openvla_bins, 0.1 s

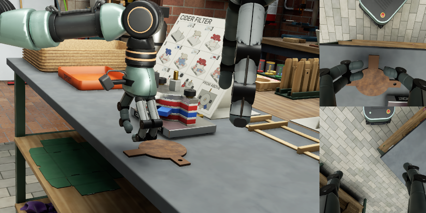R 80 -16 410, -9 96 26, 15 -25 96, 126, tips 0 -75 146, 12 74 147, -12 74 147. L -51 61 806, -9 96 27, -51 -27 82, 37, tips 0 29 130, 12 -25 130, -12 -25 130. Base. Camera 317, 9 -96 -27

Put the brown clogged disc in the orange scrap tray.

128 128 128 128 128 128 255 128 128 128 128 128 128 128 128 128 127 135 130 128 128 128 75 128 128 128 128 128 128 128 128 128 128 128 128
